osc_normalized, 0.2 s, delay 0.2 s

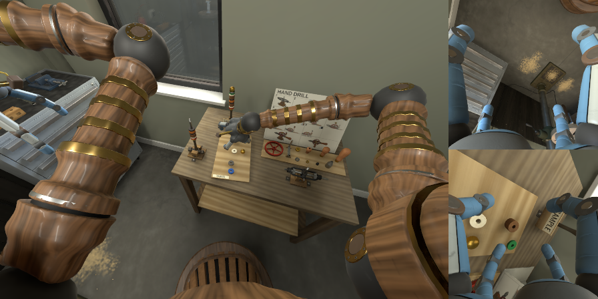R 729 -117 104, 56 16 -81, 74 -55 40, 122, tips 0 -76 179, 64 0 179, 0 66 179, -66 0 179. L 490 532 428, 5 1 -100, -56 -83 -4, 195, tips 0 110 179, 110 0 179, 0 -110 179, -110 0 179. Camera 113 -9 761, 61 -6 -79, -10 -99 0

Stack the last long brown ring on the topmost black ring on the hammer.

[0.010, -0.021, -0.019, 0.001, -0.013, 0.011, -0.10, 0.000, -0.006, -0.003, -0.026, 0.000, -0.006, 0.000, -0.034, -0.006, 0.025, 0.000, -0.006, -0.001, -0.002, 0.002, 0.000, 0.000, 0.000, -1.00, 0.000, 0.000, 0.000, 0.000, 0.000, 0.000, 0.000, 0.000, 0.000, 0.000, 0.000, 0.000]
